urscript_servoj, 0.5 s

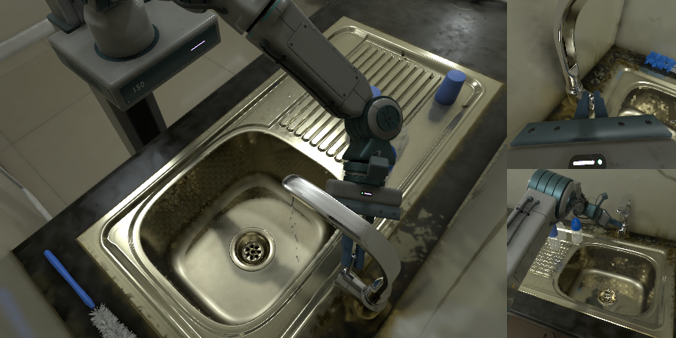R joints 4 65 17 65 91 -61 110, 807 -109 956, 42 -74 -52, -82 -55 12, 9. Torso joints 573. Camera 849 -334 1516, -41 37 -83, 74 67 -7
servoj([0.0620, 1.1265, 0.2899, 1.1300, 1.5803, -1.0666, 1.9127])
rq_move(234)
set_torso([0.573])

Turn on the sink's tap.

servoj([0.0457, 1.1436, 0.2919, 1.1128, 1.5807, -1.0750, 1.6684])
rq_move(238)
